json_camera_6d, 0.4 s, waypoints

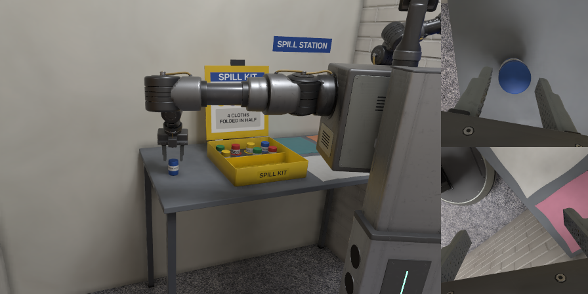R 596 -140 1267, -4 94 33, 11 -32 94, 110. L -185 40 1275, -7 82 56, 99 1 11, 52. Base. Camera 1340, 4 -94 -33
{"right": {"position": [0.596, -0.140, 1.267], "rotation": [-0.993, -0.072, 0.089, 0.107, -0.321, 0.941], "gripper": 0.110}, "left": {"position": [-0.185, 0.040, 1.275], "rotation": [-0.082, -0.569, 0.819, 0.994, 0.013, 0.108], "gripper": 0.052}, "base": [0.000, 0.000, 0.000]}

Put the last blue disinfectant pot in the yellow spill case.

{"right": {"position": [0.596, -0.139, 1.267], "rotation": [-0.993, -0.074, 0.095, 0.114, -0.321, 0.940], "gripper": 0.110}, "left": {"position": [-0.188, 0.062, 1.287], "rotation": [-0.076, -0.630, 0.773, 0.994, 0.015, 0.111], "gripper": 0.052}, "base": [0.000, 0.000, 0.000]}
